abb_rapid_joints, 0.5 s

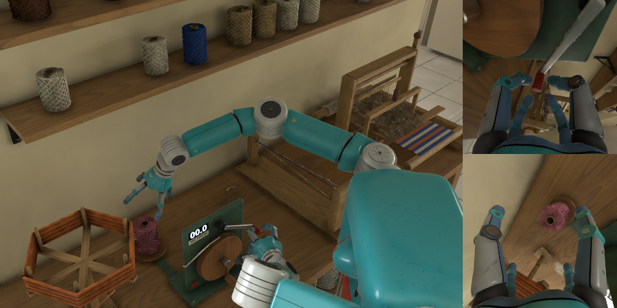R joints 93 49 -98 62 -88 56 87, 681 -316 240, 44 -6 -90, -53 78 -31, 126, tips 0 -73 123, 73 0 123, 0 73 123, -73 0 123. L joints 101 2 -116 98 -28 -47 5, 340 -237 192, 29 -92 -25, 73 4 69, 37, tips 0 25 123, 25 0 123, 0 -25 123, -25 0 123. Torso joints 502. Camera 344 786 1239, 6 -80 -59, -100 -8 1
T_ROB_R: MoveAbsJ [92.9,49.1,-97.7,61.7,-87.8,56.4,87.2], vmax, fine, tool0;
T_ROB_R: g_MoveTo 126.1;
T_ROB_R: Set_thumb [0.0,-73.1,122.8];
T_ROB_R: Set_index [72.5,0.0,123.3];
T_ROB_R: Set_middle [0.0,72.8,123.0];
T_ROB_R: Set_ring [-72.9,0.0,123.3];
T_ROB_L: MoveAbsJ [101.5,1.6,-115.6,97.7,-28.0,-46.5,4.8], vmax, fine, tool0;
T_ROB_L: g_MoveTo 36.7;
T_ROB_L: Set_thumb [0.0,25.2,122.7];
T_ROB_L: Set_index [24.9,0.0,123.1];
T_ROB_L: Set_middle [0.0,-24.9,123.1];
T_ROB_L: Set_ring [-24.9,0.0,123.1];
Set_torso [502.0];

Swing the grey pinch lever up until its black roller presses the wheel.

T_ROB_R: MoveAbsJ [92.8,49.0,-97.7,61.7,-87.8,56.3,87.2], vmax, fine, tool0;
T_ROB_R: Set_index [72.4,0.0,123.3];
T_ROB_R: Set_middle [0.0,72.7,123.5];
T_ROB_R: Set_ring [-72.9,0.0,122.6];
T_ROB_L: MoveAbsJ [97.8,-0.6,-112.8,91.4,-27.7,-42.1,1.6], vmax, fine, tool0;
T_ROB_L: g_MoveTo 36.8;
T_ROB_L: Set_thumb [0.0,25.5,122.8];
T_ROB_L: Set_index [25.2,0.0,123.2];
T_ROB_L: Set_middle [0.0,-25.2,123.2];
T_ROB_L: Set_ring [-25.2,0.0,123.2];
